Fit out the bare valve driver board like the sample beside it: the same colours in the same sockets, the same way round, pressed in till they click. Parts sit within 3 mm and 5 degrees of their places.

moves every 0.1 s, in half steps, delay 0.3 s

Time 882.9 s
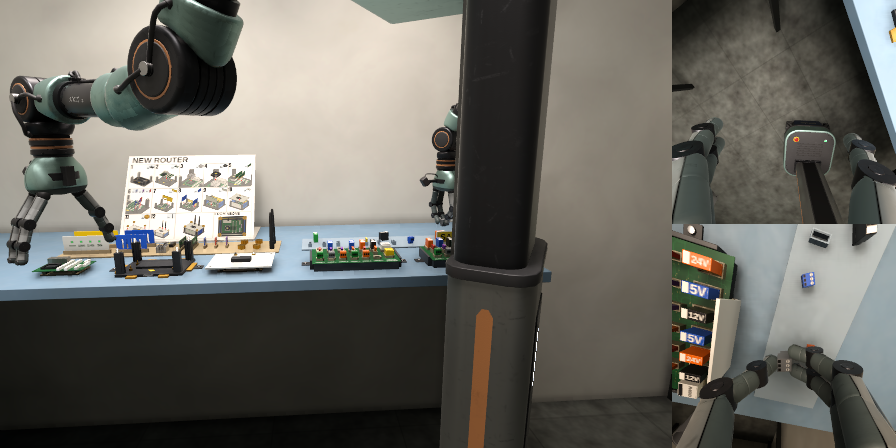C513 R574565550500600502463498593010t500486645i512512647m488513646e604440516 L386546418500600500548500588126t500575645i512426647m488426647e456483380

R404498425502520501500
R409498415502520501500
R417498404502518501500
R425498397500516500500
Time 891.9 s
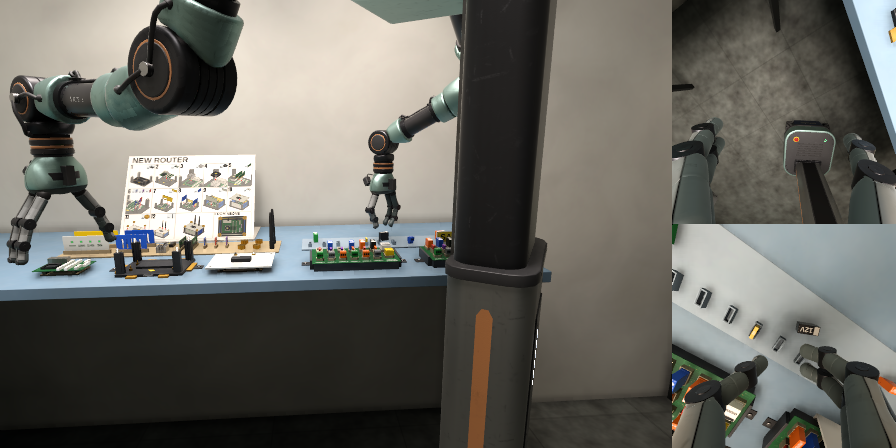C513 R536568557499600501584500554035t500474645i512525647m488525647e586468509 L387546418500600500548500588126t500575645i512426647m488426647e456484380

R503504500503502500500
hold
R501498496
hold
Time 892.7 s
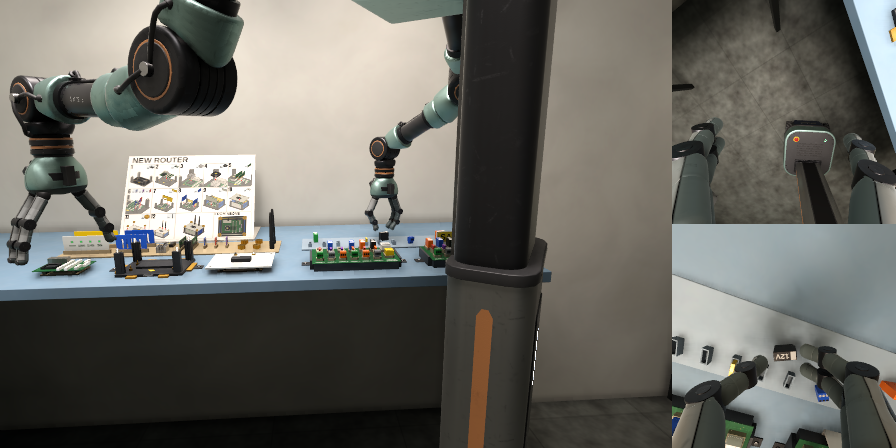C513 R537571562499600501590500544035t500474645i512525647m488525647e581471510 L387546418500600500548500588126t500575645i512426647m488426647e456484380

R501512496500496500500
R501516496500496500500
R501518496
R500516497t500504500i500496500m500496500
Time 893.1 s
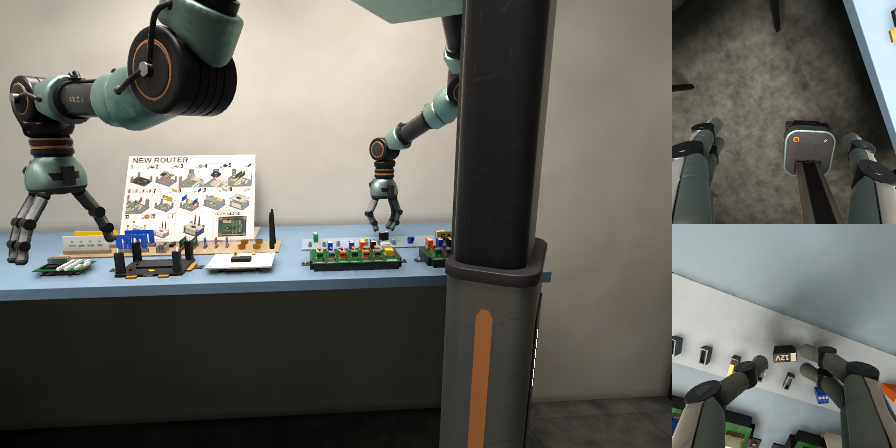C513 R537573562500600501589500546035t500474645i512525647m488525647e580472509 L387546418500600500548500588126t500575645i512426647m488426647e456484380

R500510497i500495500m500495500
R501504498t500504500i500495500m500495500
R501500498t500504500i500495500m500496500
Rt500503499i500498499m500498499
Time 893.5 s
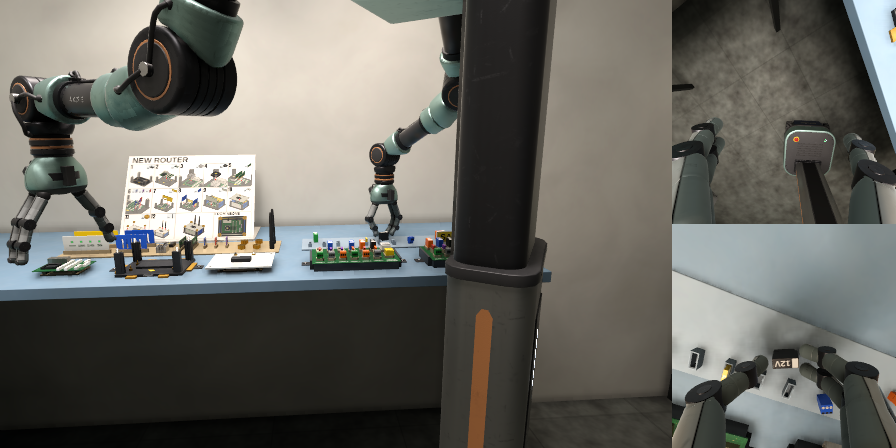C513 R537576562500600500588500547030t500476645i512523647m488523647e578474508 L387546418500600500548500588126t500575645i512426647m488426647e456484380

Rt500503499i500498499m500497499
hold
Rt500504499i500497499m500497499
hold
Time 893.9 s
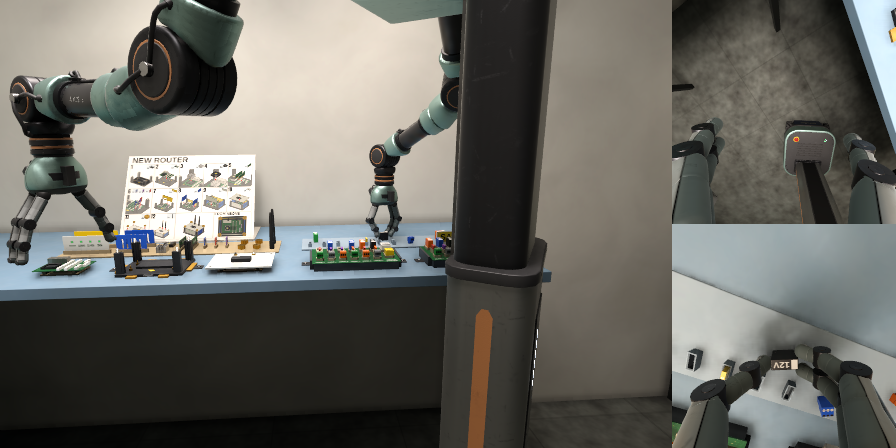C513 R537577562499600501588500547025t500478645i512520646m488520646e577474508 L387546418500600500548500588126t500575645i512426647m488426647e456484380

hold
Rm500497499
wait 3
R500482497
R501462496500498500500
R501440496500488500500
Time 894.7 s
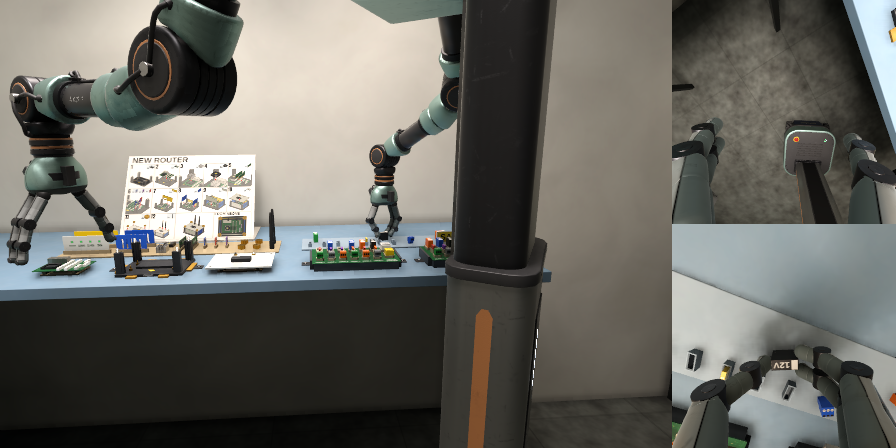C513 R537577562499600501588500547024t500479645i512520646m488520646e577474508 L387546418500600500548500588126t500575645i512426647m488426647e456484380

R501430496500472500500
R496448492500442500500
R492474484500414500500
R484492475500398500500
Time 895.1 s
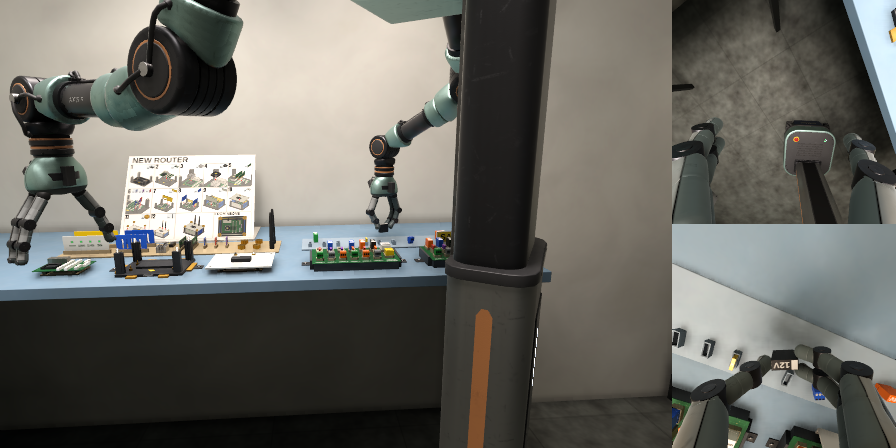C513 R537566561500600501584500555024t500479645i512520646m488520646e585467512 L387546418500600500548500588126t500575645i512426647m488426647e456484380

R479496469501394498500
R472498461501392498500
R467498455500392500500
R465498451498392499500
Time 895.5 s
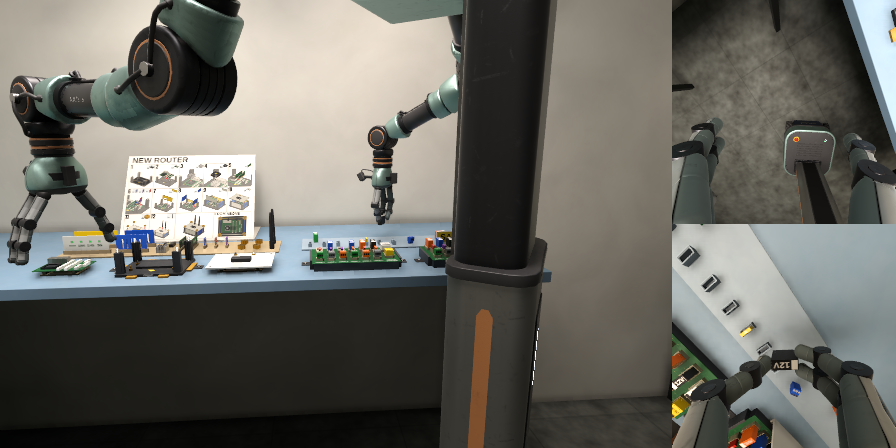C513 R534563557500600501530499595024t500479645i512520646m488520646e587466511 L387546418500600500548500588126t500575645i512426647m488426647e456484380

R463498449500392500500
R462498448500392500500
R463498447501392498500
R462496448501390498500
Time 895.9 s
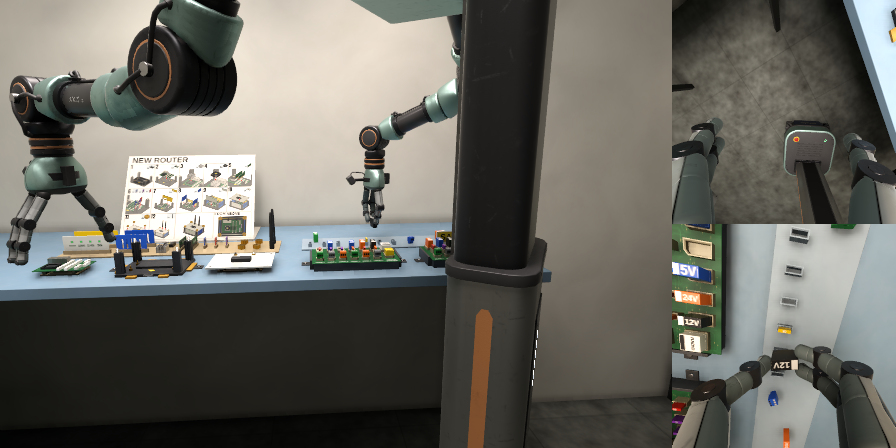C513 R526563548499600500455499589024t500479645i512520646m488520646e586471506 L387546418500600500548500588126t500575645i512426647m488426647e456484380

R462496448500390500500
R462498448498394499500
R462500448498392499500
R462498448500392500500
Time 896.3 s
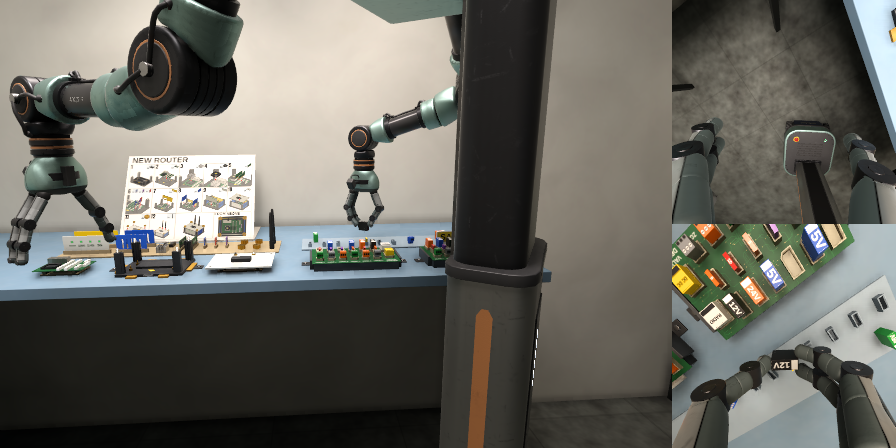C513 R518563537500600501405500531024t500479645i512520646m488520646e583477499 L387546418500600500548500588126t500575645i512426647m488426647e456484380

R465498451500392500500
R466498452500390500500
R470498457500390500500
R475498463500390500500
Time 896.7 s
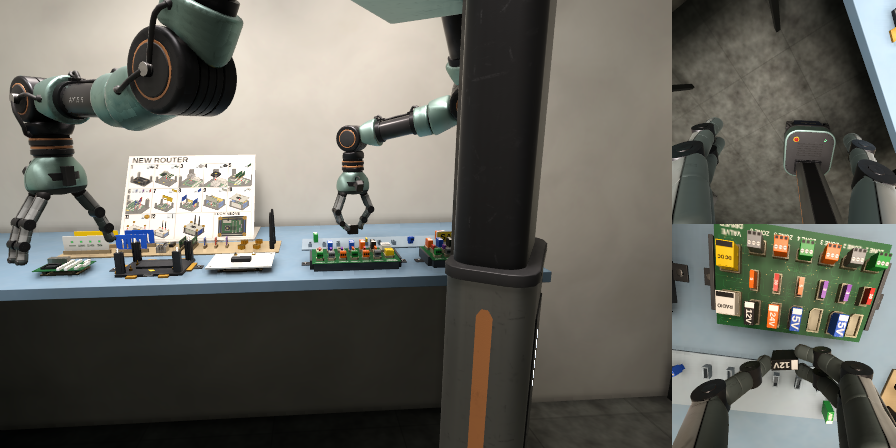C513 R510563527500600500410500457024t500479645i512520646m488520646e578483491 L387546418500600500548500588126t500575645i512426647m488426647e456484380

R481500473500394500500
R489512482498402499500
R493524490500416500500
R496528495500448500500
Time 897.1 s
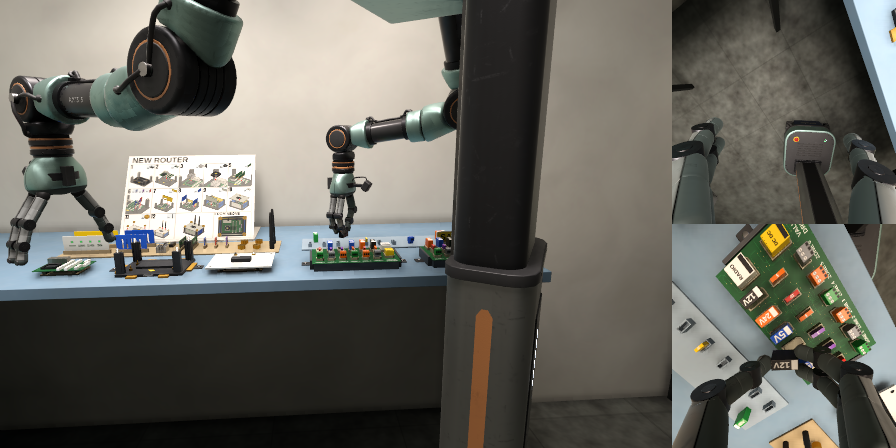C513 R505564520500600500466500406024t500479645i512520646m488520646e573487483 L387546418500600500548500588126t500575645i512426647m488426647e456484380

R500520497500478500500
R501510498
hold
hold
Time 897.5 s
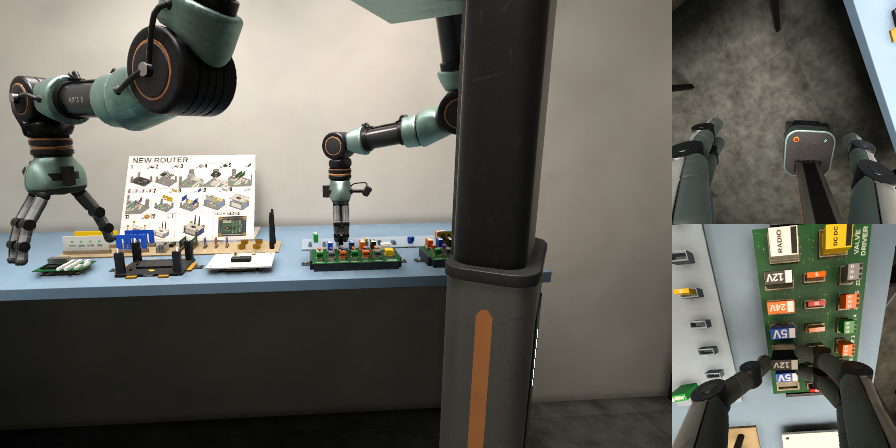C513 R503569518501600500506500400024t500479645i512520646m488520646e570489481 L387546418500600500548500588126t500575645i512426647m488426647e456484380

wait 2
R502500497
R502500497500498500500
R501502498
R501502498
R501504498
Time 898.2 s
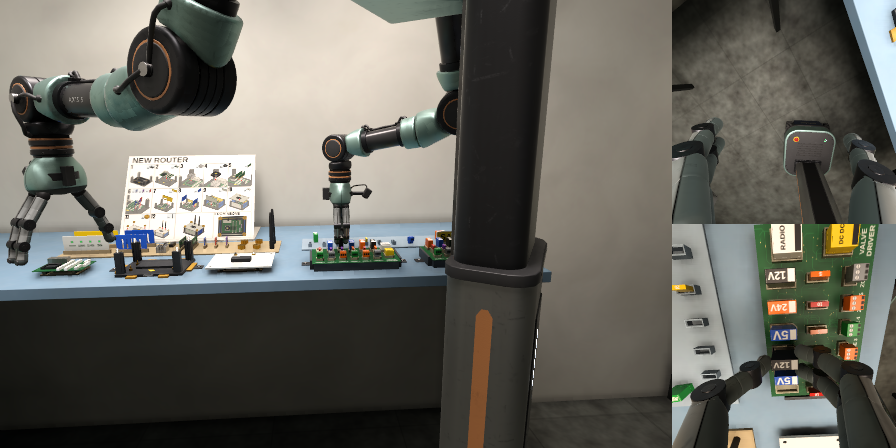C513 R504569518501600500507500400024t500479645i512520646m488520646e570489481 L387546418500600500548500588126t500575645i512426647m488426647e456484380

R503504500
R501504498
hold
R500500497
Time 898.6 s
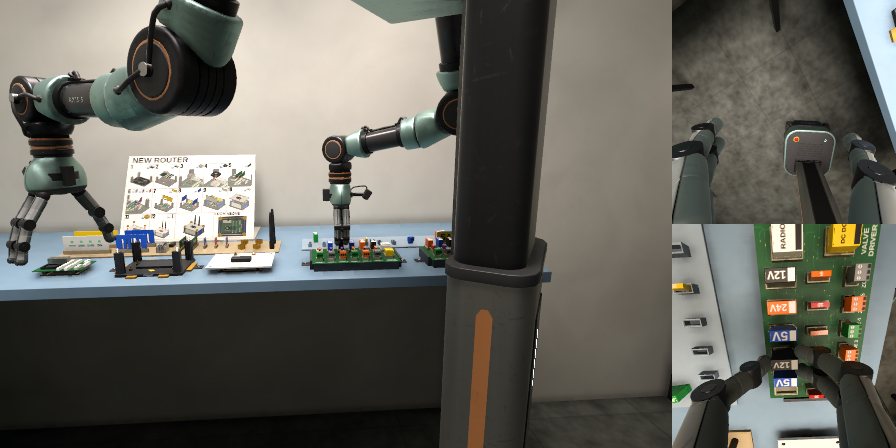C513 R504570518501600500507500400024t500479645i512520646m488520646e570489480 L387546418500600500548500588126t500575645i512426647m488426647e456484380

hold
R500500500
R502500501
R503500500
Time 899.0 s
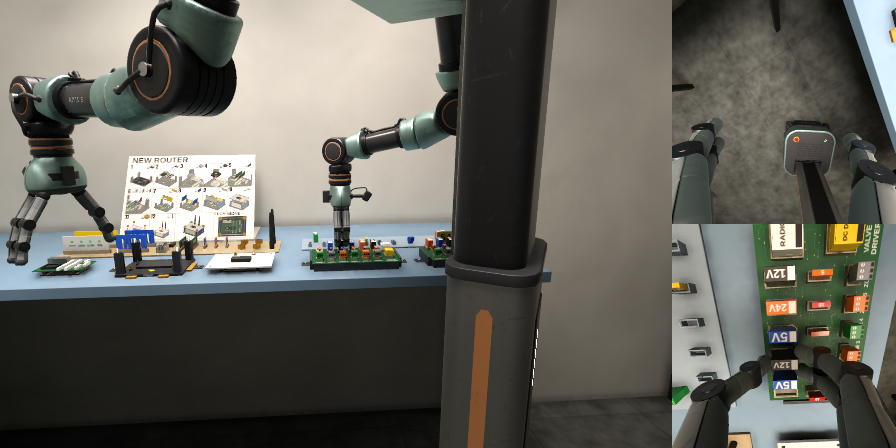C513 R504571518501600500507500400024t500479645i512520646m488520646e569489480 L387546418500600500548500588126t500575645i512426647m488426647e456484380

hold
R502500497
hold
hold
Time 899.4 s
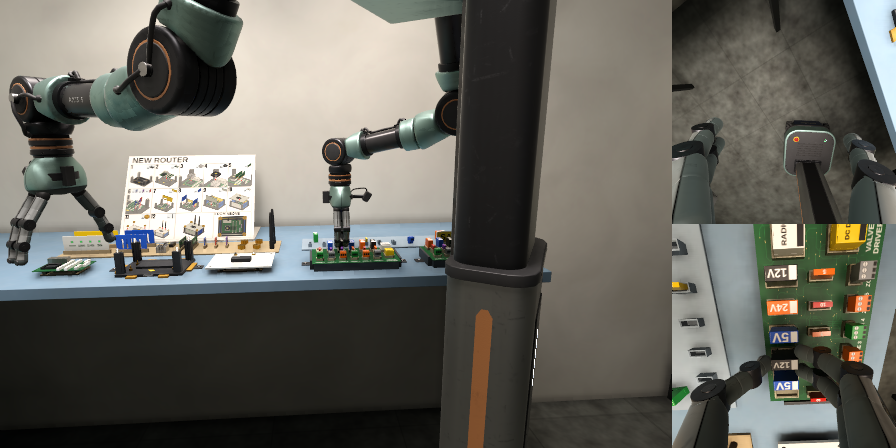C513 R504571518501600500507500400024t500479645i512520646m488520646e569489480 L387546418500600500548500588126t500575645i512426647m488426647e456484380

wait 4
Rt500502500i500499500m500498500
Rt500501500i500500501m500499500
Rt500499500i500502500m500502500
Rt500497500i500503500m500503500
Rt500497500m500503500
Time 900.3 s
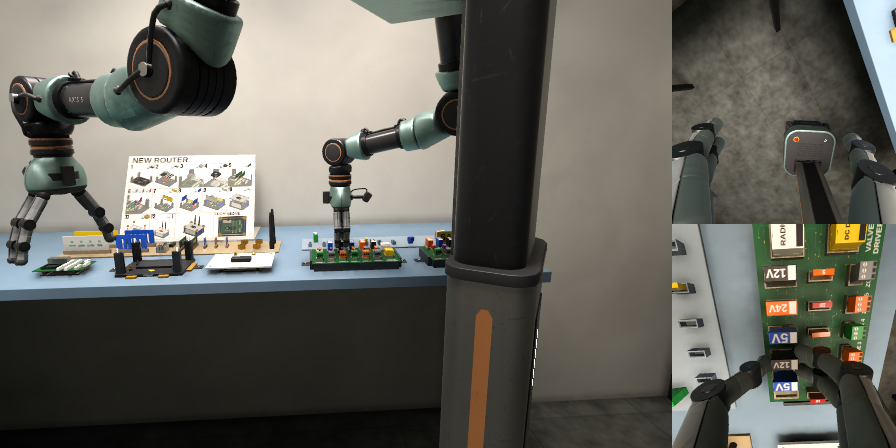C513 R504572518501600500507500400024t500479645i512520646m488520646e569489480 L387546418500600500548500588126t500575645i512426647m488426647e456484380

Ri500503500
Rt500498500m500502500
Ri500502500m500502500
R501494498
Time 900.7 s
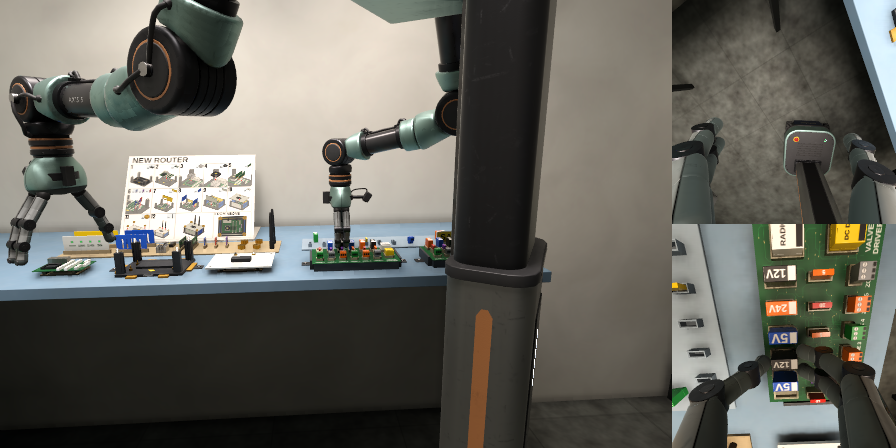C513 R504572518501600500507500400030t500476645i512523646m488523646e569489480 L387546418500600500548500588126t500575645i512426647m488426647e456484380

R501488498502500501500t500499500
R501482498i500501500
R502478497502500501500
R503480490
R501486478
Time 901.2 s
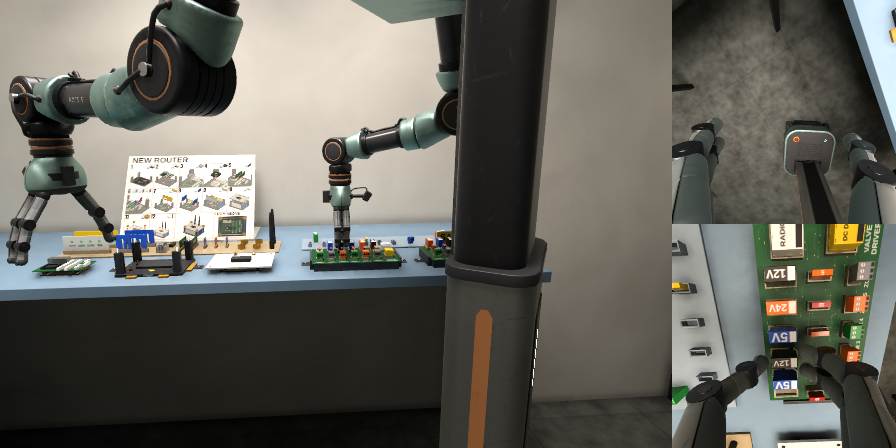C513 R504570518500600500507500400033t500474645i512524646m488525647e570489480 L387546418500600500548500588126t500575645i512426647m488426647e456484380

R500492470
R503498467
R503502472
R502504484
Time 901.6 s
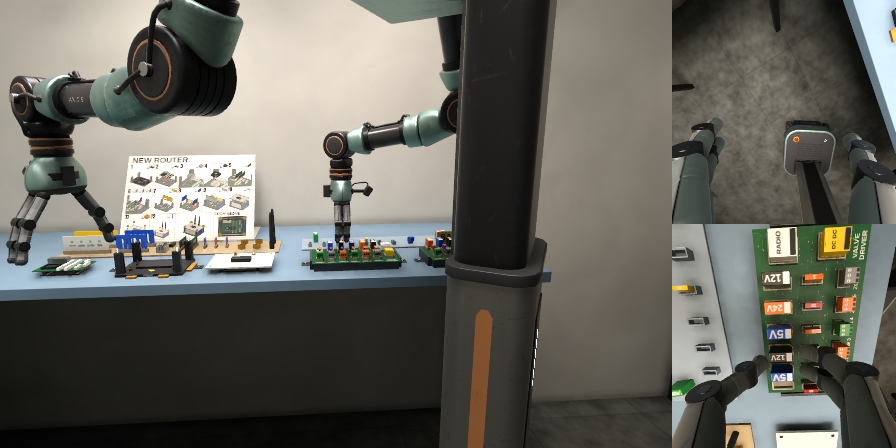C513 R504567516500600501507501400034t500474645i512525646m488525647e572489478 L387546418500600500548500588126t500575645i512426647m488426647e456484380

R504510495
R506518499
R506522502
R510532500
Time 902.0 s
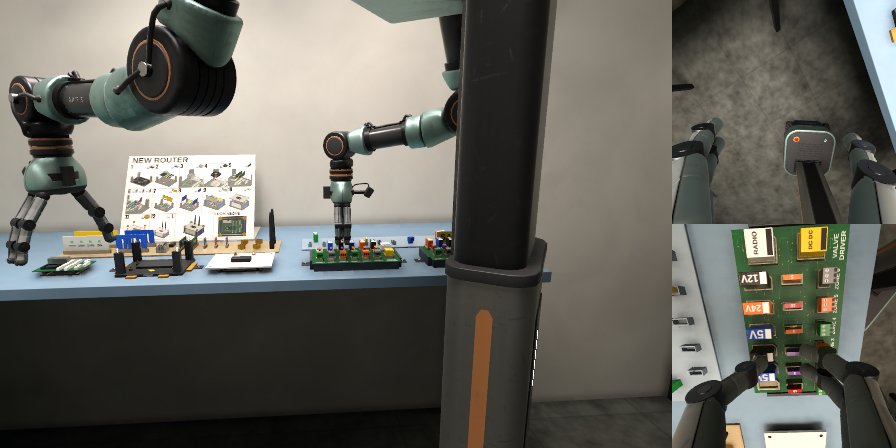C513 R504568511500600501507501400034t500474645i512525646m488525647e572489474 L387546418500600500548500588126t500575645i512426647m488426647e456484380

R511536498
R512536497496500499500t500495503
Rt500494504
R512530494t500492505
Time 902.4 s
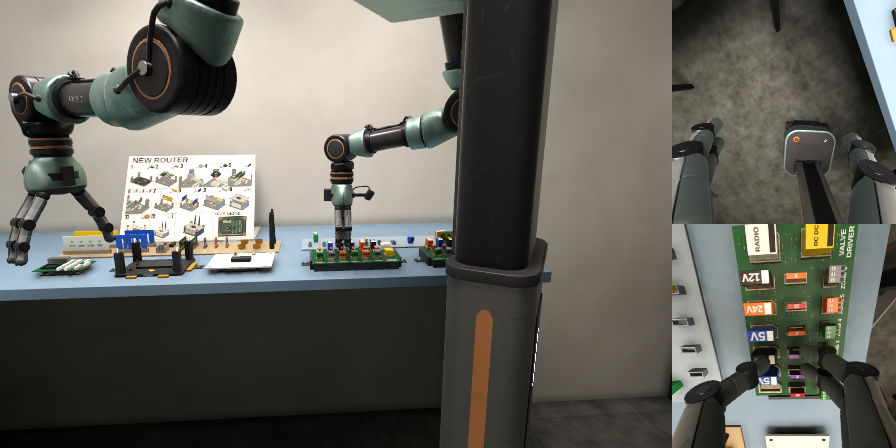C513 R504569512499600504508504400030t500478643i512525646m488525647e572489474 L387546417500600500548500588126t500575645i512426647m488426647e456483380

R509520492t500491506
R506506489t500490506
R503502492t500490506
R502504497t500491504
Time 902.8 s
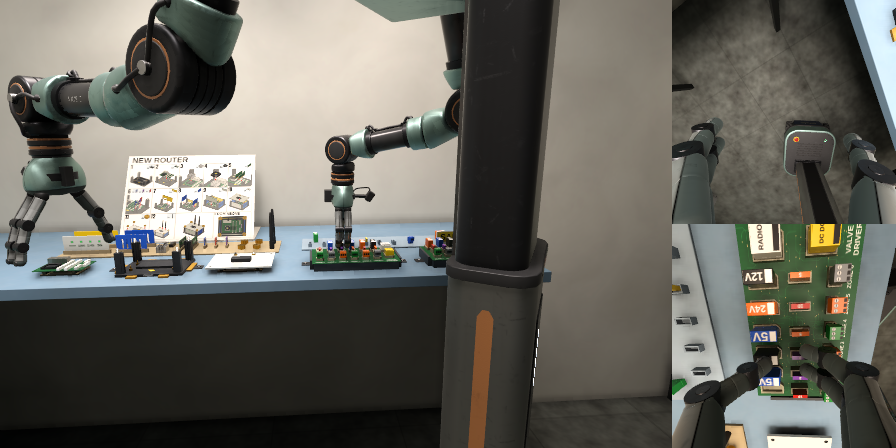C513 R504570513498600505508505400029t500479642i512525646m488525647e572489474 L387546417500600500548500588126t500575645i512426647m488426647e456483380

hold
Rt500492502
R503508500
R503502500
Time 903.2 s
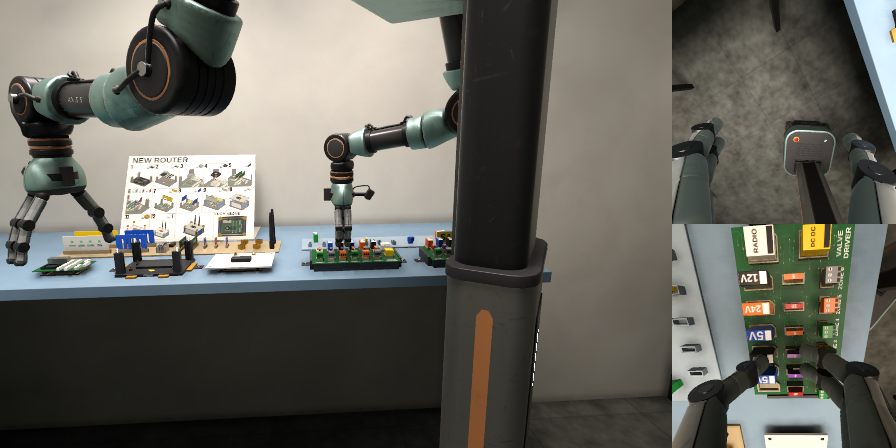C513 R504568511499600503508503400033t500474647i512525646m488525647e572489474 L387546418500600500548500588126t500575645i512426647m488426647e456483380

R503488500
R505482504497514500500t500494501
R511484506497536500500t500502498
R522492511499562502500t500505497
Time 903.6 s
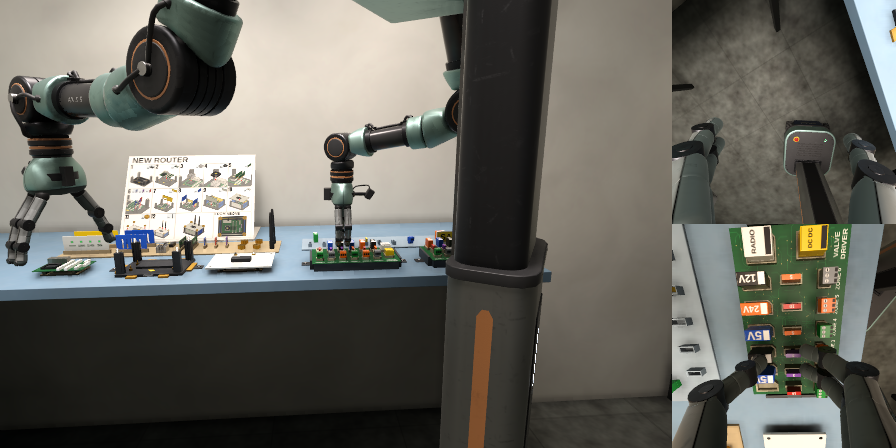C513 R504568511499600502508502400039t500469648i512525646m488525647e573489474 L386546418500600500548500588126t500575645i512426647m488426647e456483380

R533496520499586502500t500506498
R548498529500602500500
R563498540500606500500
R568498546499608502500
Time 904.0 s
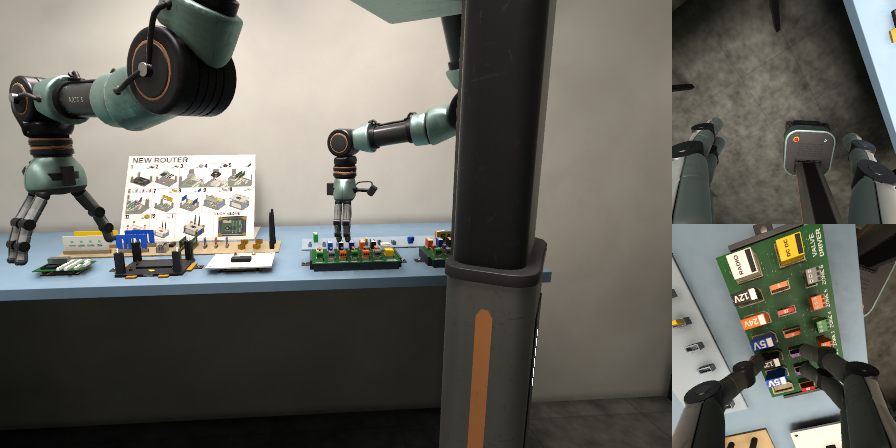C513 R508566514499600501467501406036t500472646i512525646m488525647e577487478 L387546418500600500548500588126t500575645i512426647m488426647e456484380

R571498549499608502500
R574500548499608502500
R575500547500608500500
R573498546500608500500
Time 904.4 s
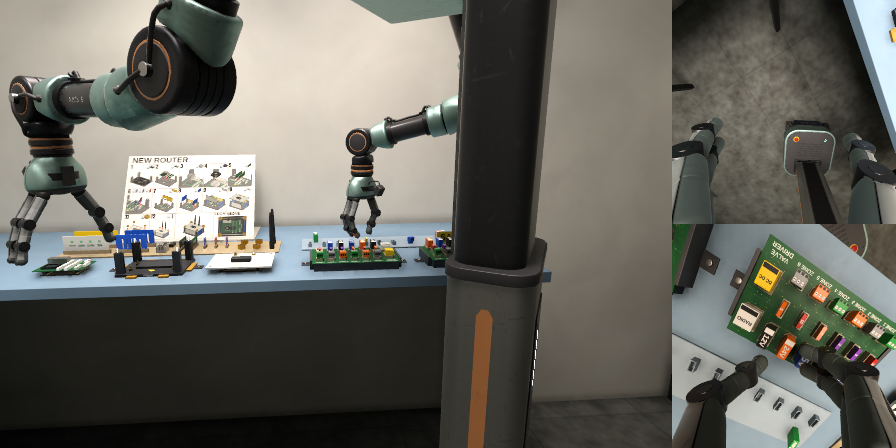C513 R521566523500600501411500455034t500474646i512525646m488525647e588478490 L387546418500600500548500588126t500575645i512426647m488426647e456484380

R573498546502610501500
R573498546500608503500
R572498547499606502500
R572498547499608502500
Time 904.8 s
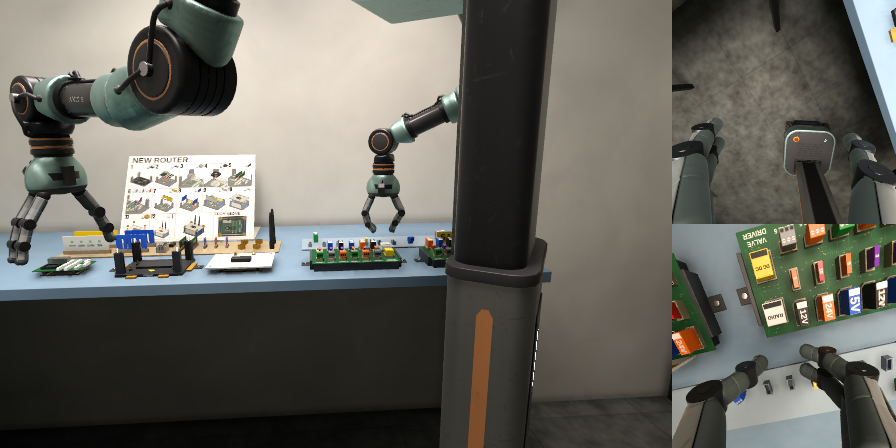C513 R537566533500600501405499531034t500474646i512525646m488525647e597465502 L387546418500600500548500588126t500575645i512426647m488426647e456483380

R572498547500608500500
R575498547500610500500
R573498546500608500500
R573498546500608500500
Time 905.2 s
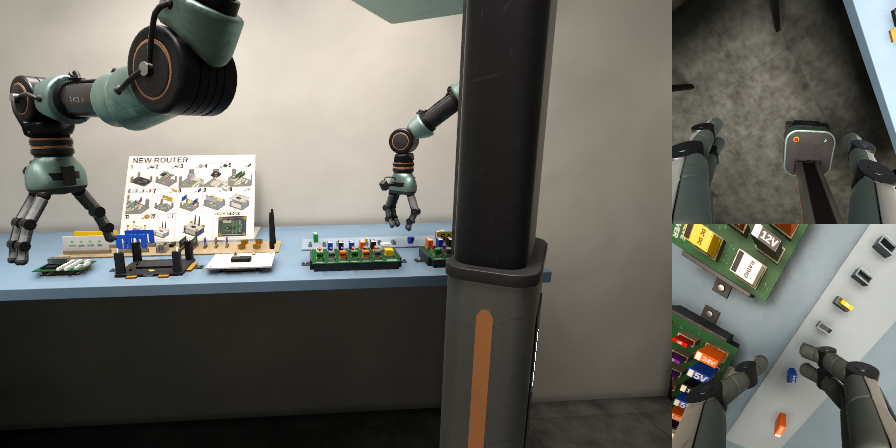C513 R552566544499600501453499588034t500474646i512525646m488525647e601453510 L387546418500600500548500588126t500575645i512426647m488426647e456483380

R572498544502606501500
R572498544502608501500
R569498545500608500500
R561504539499608502500
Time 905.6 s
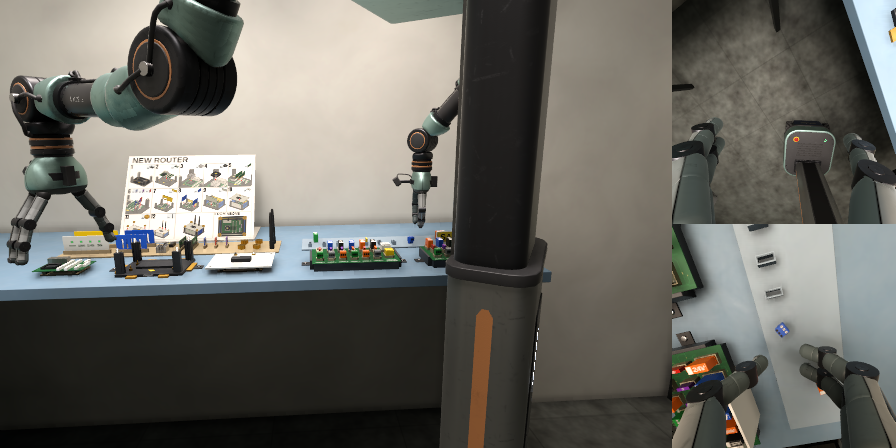C513 R567566554500600501529499596034t500474646i512525646m488525647e601446515 L387546418500600500548500588126t500575645i512426647m488426647e456483380

R545516530500604503500
R532524517500586500500
R517524508500560500500
R507516500501532498500
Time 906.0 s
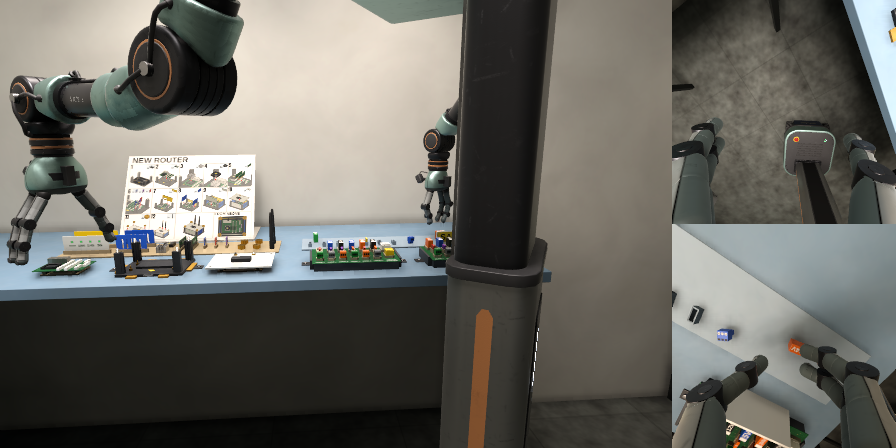C513 R579567563499600501588501548034t500474646i512525646m488525647e600448515 L387546418500600500548500588126t500575645i512426647m488426647e456483380

R501506498501512498500
hold
hold
hold
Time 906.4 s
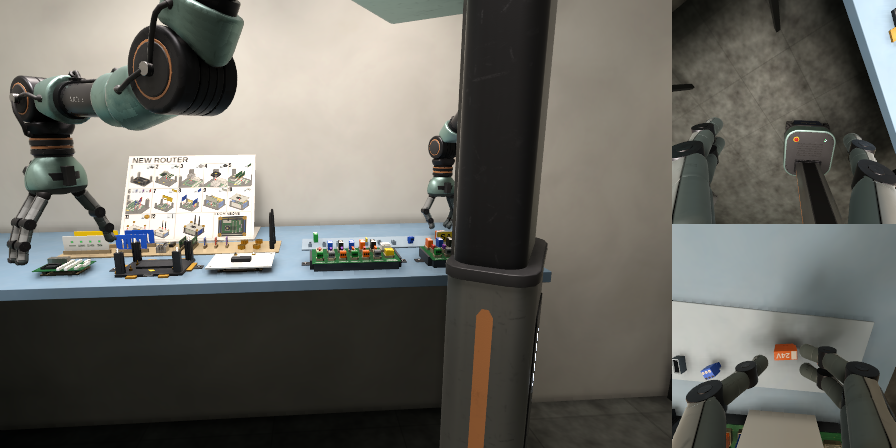C513 R581571564500600501598500521034t500474646i512525646m488525647e599453513 L387546418500600500548500588126t500575645i512426647m488426647e456483380

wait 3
R502500497
R502504497
R502510497500498500500
R502516497
R501518496
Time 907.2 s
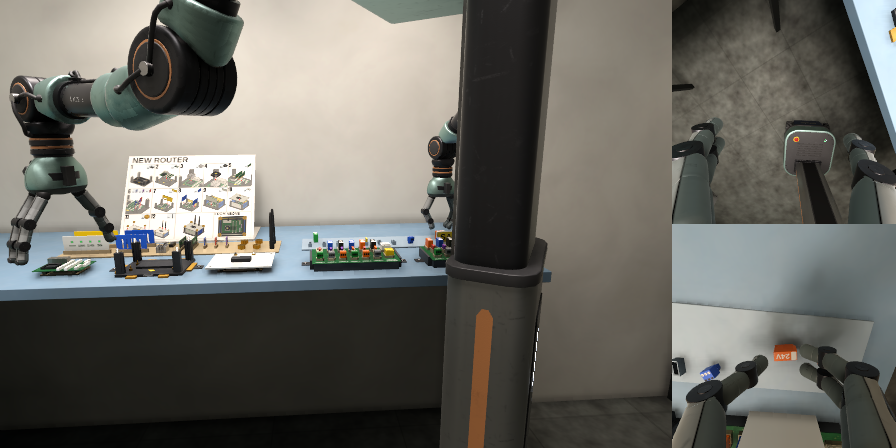C513 R581572564500600501598500521034t500474646i512525646m488525647e598454513 L387546418500600500548500588126t500575645i512426647m488426647e456483380

R500516497t500505500i500496500m500496500
R500512497t500506500i500495500m500495500
R501506498t500506499
Rt500501499i500499500m500499500
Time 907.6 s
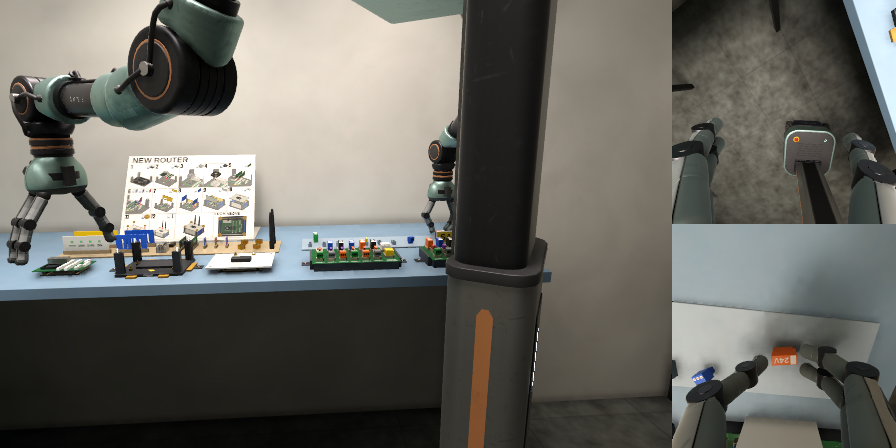C513 R581575564500600501598500522034t500474646i512525646m488525647e596459511 L387546418500600500548500588126t500575645i512426647m488426647e456483380

Rt500504498i500498499m500498499
Rt500505499i500497499m500497499
hold
hold
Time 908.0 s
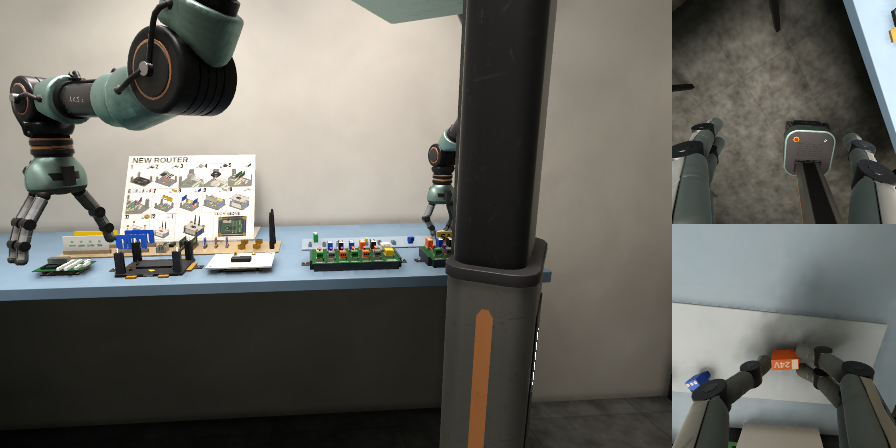C513 R581577564500600501598500522026t500478645i512521647m488521647e595460511 L387546418500600500548500588126t500575645i512426647m488426647e456483380

hold
R501480498
R501460498502498501500
R498438496502484501500
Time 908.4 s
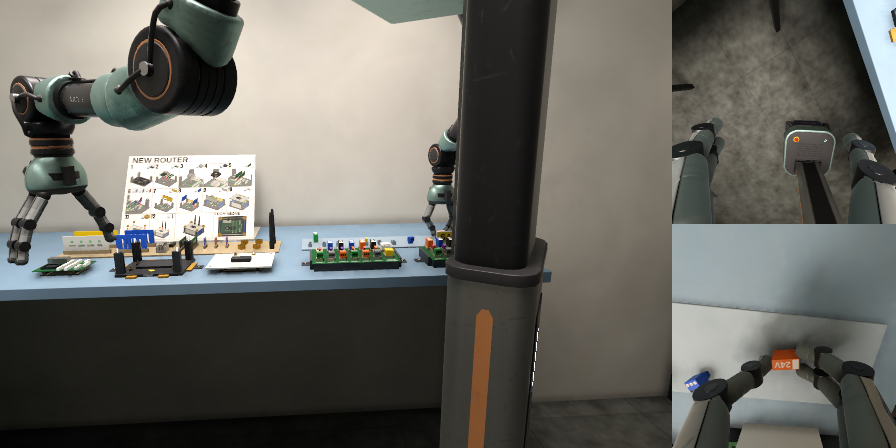C513 R582577564500600501598500522024t500480645i512521646m488521646e595460511 L387546418500600500548500588126t500575645i512426647m488426647e456483380

R490432490500466500500
R472450481498434499500
R453478472498406499500
R434492465500392500500
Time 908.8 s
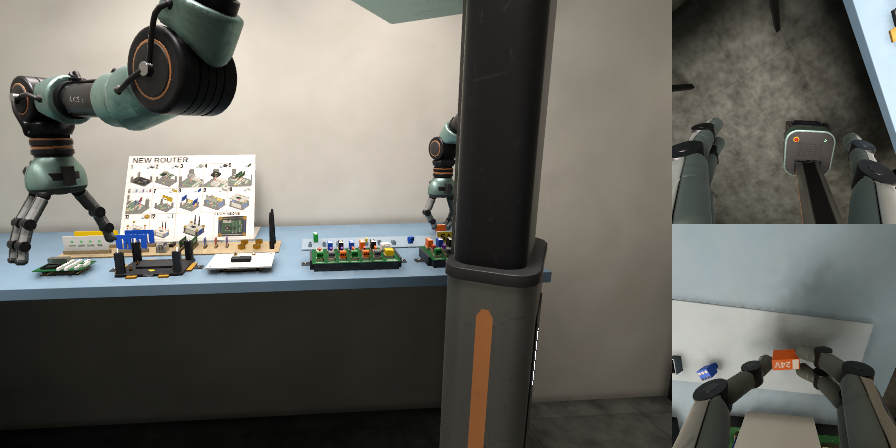C513 R581568564500600502596500529024t500480645i512521646m488521646e601446516 L387546418500600500548500588126t500575645i512426647m488426647e456483380

R419496458500386500500
R411498452500386500500
R411498452500386500500
R411496452500386500500
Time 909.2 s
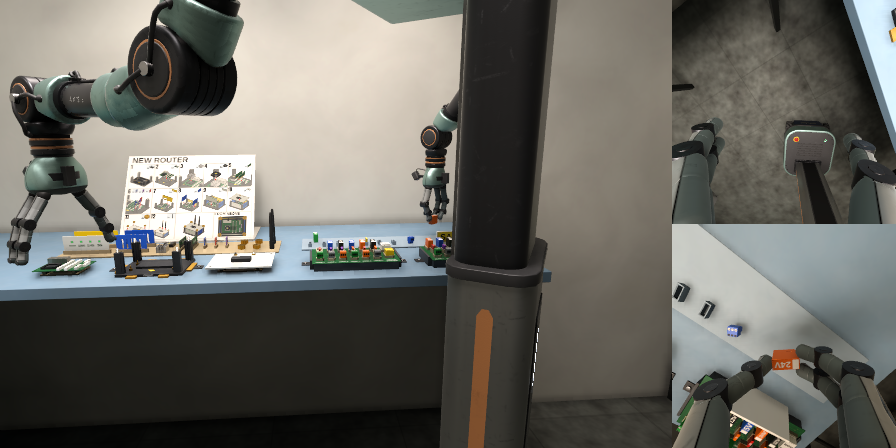C513 R570563558500600501557499582024t500480645i512521646m488521646e601443518 L387546418500600500548500588126t500575645i512426647m488426647e456483380

R412496453500388500500
R412498453500386500500
R411498452500386500500
R411498452501386498500
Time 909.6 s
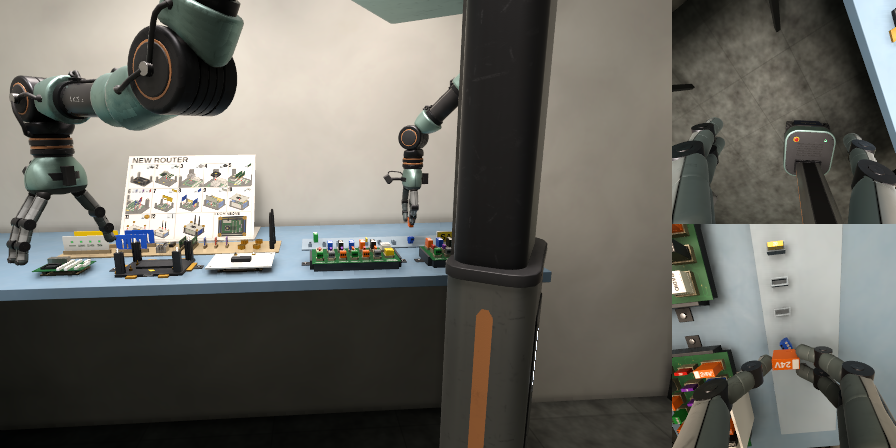C513 R552563549500600500479499598024t500480645i512521646m488521646e599453513 L387546418500600500548500588126t500575645i512426647m488426647e456483380

R410498454501384498500
R410498454500386500500
R409498451500384500500
R412498453500386500500
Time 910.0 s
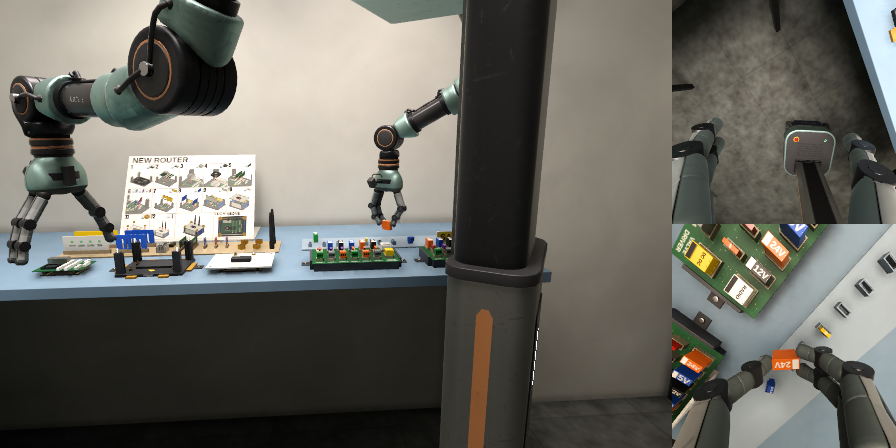C513 R533564539500600501414500551024t500480645i512521646m488521646e592468503 L387546418500600500548500588126t500575645i512426647m488426647e456483380

R414498455500388500500
R411498452500386500500
R411498452501384498500
R417498457501384498500
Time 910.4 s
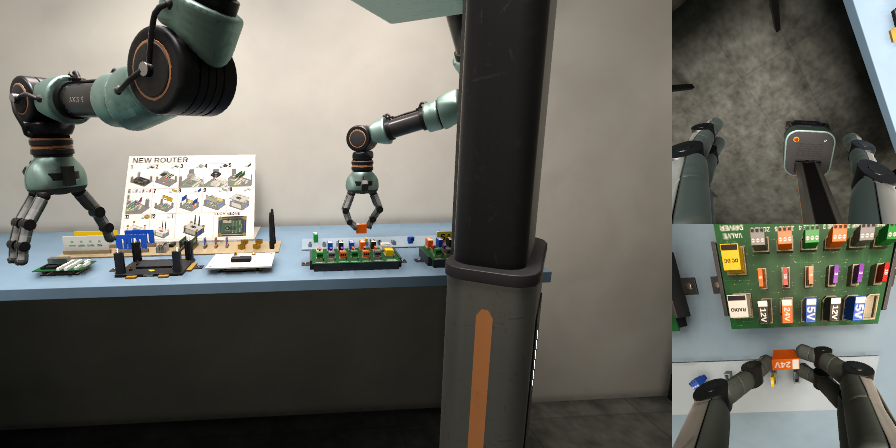C513 R514563530500600500404500472024t500480645i512521646m488521646e579482492 L387546418500600500548500588126t500575645i512426647m488426647e456484380

R426500462500388500500
R446510469500398500500
R465522481500412500500
R484526491500444500500
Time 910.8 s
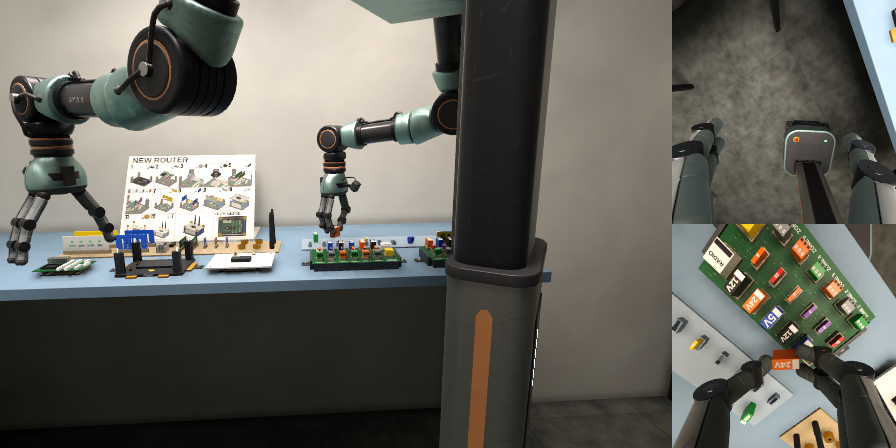C513 R496563521500600500455501411024t500480645i512521646m488521646e562491481 L387546418500600500548500588126t500575645i512426647m488426647e456484380

R496522495500476500500
R501512498
hold
hold
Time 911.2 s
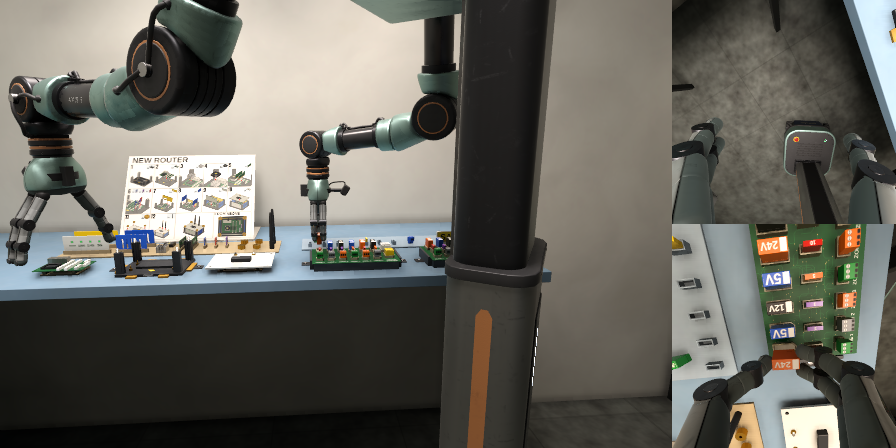C513 R489568517501600500506500400024t500480645i512521646m488521646e556492478 L387546418500600500548500588126t500575645i512426647m488426647e456484380

hold
hold
R501500498500498500500
hold
R500502500498498499500
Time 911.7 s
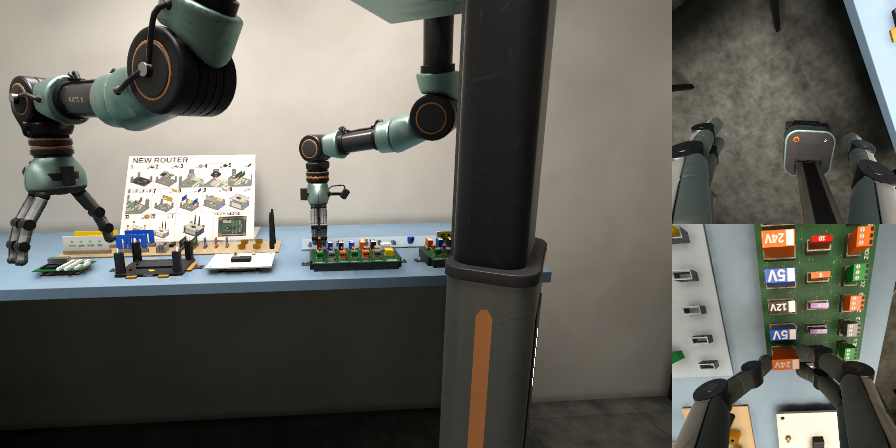C513 R489569517500600500507500400024t500480645i512521646m488521646e556492478 L387546418500600500548500588126t500575645i512426647m488426647e456484380

R502502501
R503504500
R504504498
R502504497
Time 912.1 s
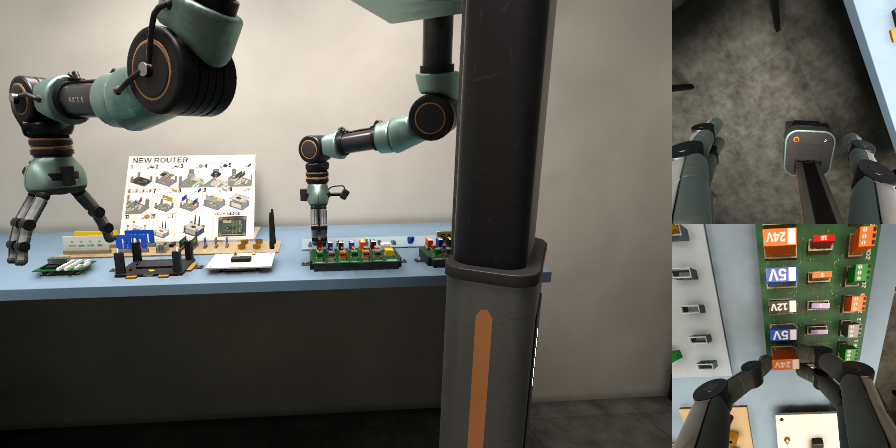C513 R489570517501600500508499400024t500480645i512521646m488521646e555492478 L387546418500600500548500588126t500575645i512426647m488426647e456484380

hold
R498500499
hold
R500500500
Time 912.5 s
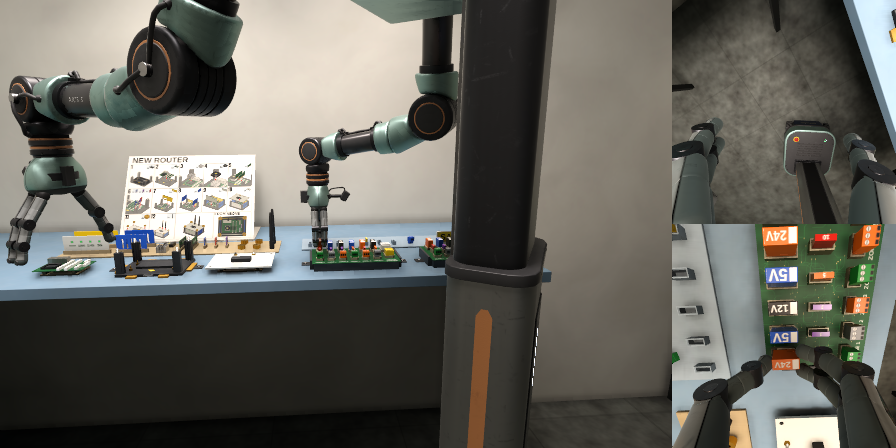C513 R489571517501600500508499400024t500480645i512521646m488521646e555492478 L387546418500600500548500588126t500575645i512426647m488426647e456484380

hold
R503500500
hold
hold
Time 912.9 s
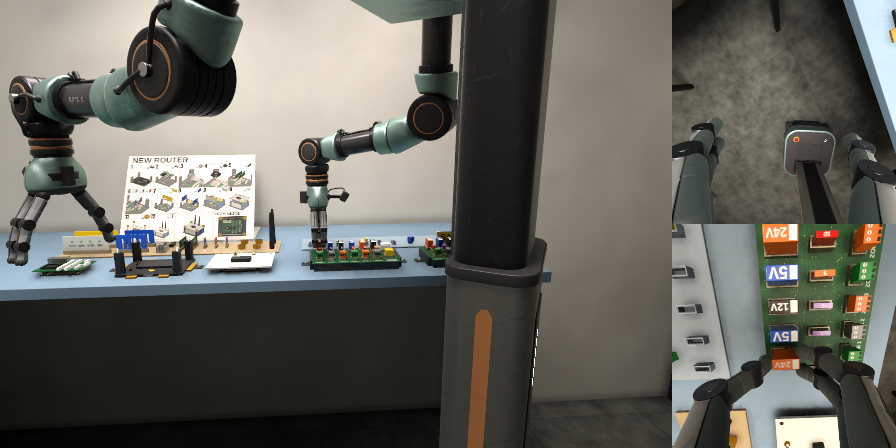C513 R489571518501600500508499400024t500480645i512521646m488521646e554492478 L387546418500600500548500588126t500575645i512426647m488426647e456484380

R501500498
hold
hold
hold
hold
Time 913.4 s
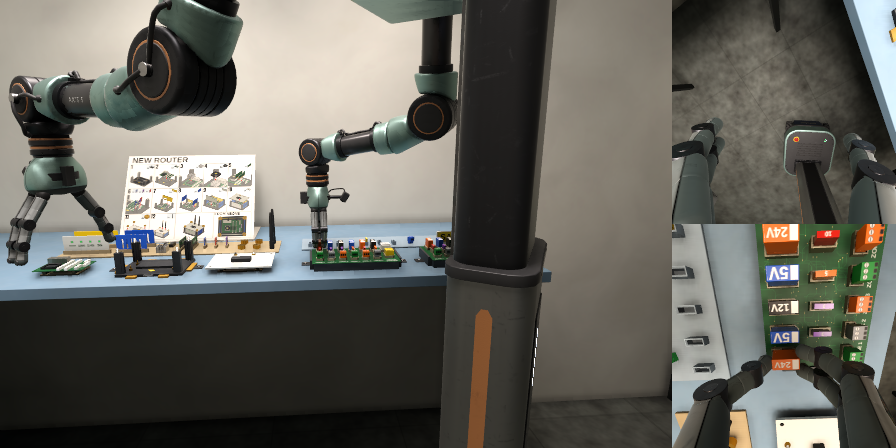C513 R489572518501600500508499400024t500480645i512521646m488521646e555492478 L387546418500600500548500588126t500575645i512426647m488426647e456484380

hold
Rt500502500i500499500m500498500
Rt500501500i500499500m500499500
Rt500498500i500502500m500502500
Rt500497500i500503500m500503500
Rt500496500i500504500m500504500
hold
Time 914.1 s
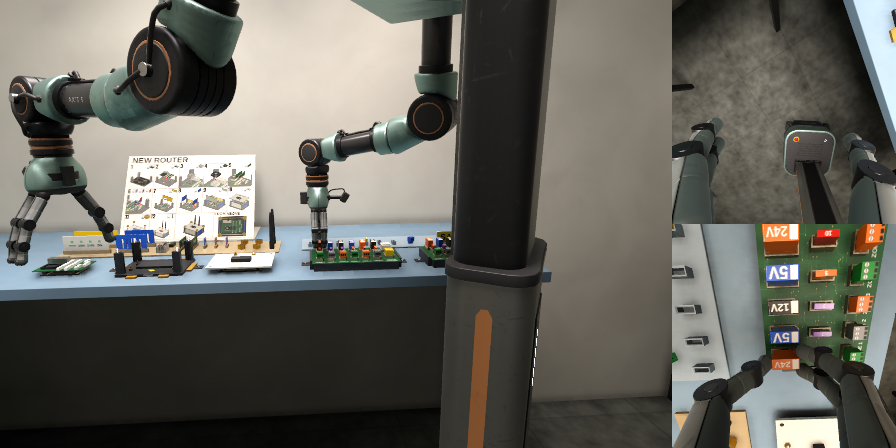C513 R489572518501600500508499400024t500480646i512521646m488521647e554492478 L387546418500600500548500588126t500575645i512426647m488426647e456484380

Rt500497500i500501500
hold
R501494498
R501488498
